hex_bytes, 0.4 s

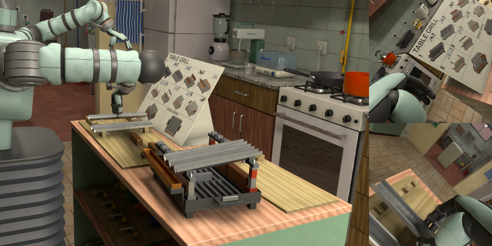R -222 397 1517, -1 100 1, -45 -1 89, 16, tips 13 25 104, 18 53 105, 3 54 105. L -255 223 1798, 0 100 -1, -100 0 -2, 40, tips 13 -13 104, 18 -65 105, 3 -66 105. Base. Camera 1340, 1 27 96, 100 -4 0

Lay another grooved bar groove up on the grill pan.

7D34A365E7FF7C8822FB9800800800800800800800800800800800800800800800816800800800800800800800800800800800800
